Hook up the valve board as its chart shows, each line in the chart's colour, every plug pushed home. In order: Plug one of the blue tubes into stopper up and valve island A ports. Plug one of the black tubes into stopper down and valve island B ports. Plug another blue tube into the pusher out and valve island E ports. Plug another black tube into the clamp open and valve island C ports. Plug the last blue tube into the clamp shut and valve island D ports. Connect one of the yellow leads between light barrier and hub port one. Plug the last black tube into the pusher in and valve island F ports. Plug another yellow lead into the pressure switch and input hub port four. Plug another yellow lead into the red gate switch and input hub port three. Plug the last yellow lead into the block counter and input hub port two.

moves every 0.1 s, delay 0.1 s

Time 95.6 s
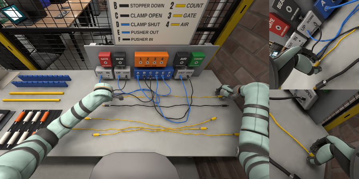C552 R637629337505600500503500600023t513522604i520557605m505557605e604602251 L463627334494600499513499401022t513478605i520443605m506444605e411603268 E500545

L499505499
L500505496
L501505495
Ri499499500 L500504495
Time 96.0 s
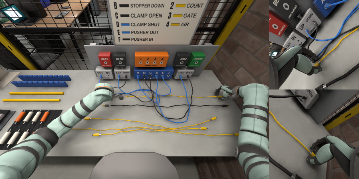C552 R637631337505600500503500600023t513522604i520557605m505557605e604602251 L463629335494600499513500401022t513478605i520443605m506444605e411603268 E500545

L500503495m500499501
Le498499501
Ri500499500 Li499502500
Lm499500500
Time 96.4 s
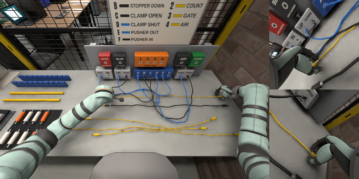C552 R637630337505600500503500600023t513522604i520557605m505557605e604602251 L463630334494600500513500401022t513478605i520442606m506443606e410603267 E500545

hold
Rt500502500i500497500m500497500 Lt500497500i500505500m500504500
Rt500504500i500495500m500495500 Lt500494500i500507500m500506500
hold
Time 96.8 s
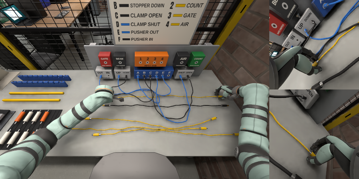C552 R637630337505600500503500600022t513522604i520557605m505556605e604602251 L463630334494600500513500401021t513478605i520443606m505444606e410603267 E500545

Rt500504500i500494500m500495500 Lt500495500i500508499m500506499
Rt500503500i500494500m500495500 Lt500495500i500509499m500506500
Rt500503500i500494500m500495500 Lt499495500i500508499m500504500
Rt500504500i500493499m500495500 Lt499500500i500507500m500500499
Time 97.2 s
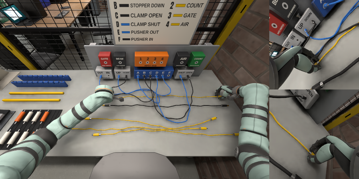C552 R637630337505600500503500600012t513526604i520552606m505550605e604602251 L463630334494600500513500401009t513472605i520450606m505450606e410603267 E500545

Rt500499500i500493499m500500499 Lt500494498i499504499m500504498
Ri500494499m500501499 Lt501485495i498508497m500508497
Rt500507498i499497499m500496498 Lt502478492i497511495m500512496
Rt502516495i498496498m500492497 Lt502477491m499512495
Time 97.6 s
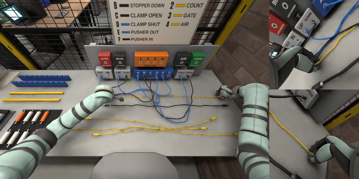C552 R637630337505600500503500600010t513525605i521545606m505549605e604602251 L463630334495600499513500401007t513472605i521453606m505451606e410603267 E500545

Rt503522492i497494497m500490496
R499498498t502520493i498492496m499490496 L499500498
R498494494501499500500 L500495495
R496488487 L502489491
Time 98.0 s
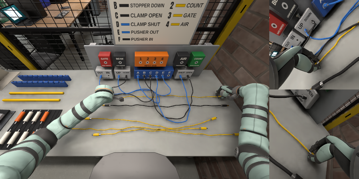C552 R637630337505600500503500600006t513528604i520546605m506548605e604602251 L463630334494600499513500401005t512471605i520453606m505452606e410603267 E500545

R492480481501498500500 L504482487500503500500
R488474477501495500500e502503485 L506475484501506500500
R481468478501490501500 L506468485501510499500
R473463482501486502500 L504463487501514499500
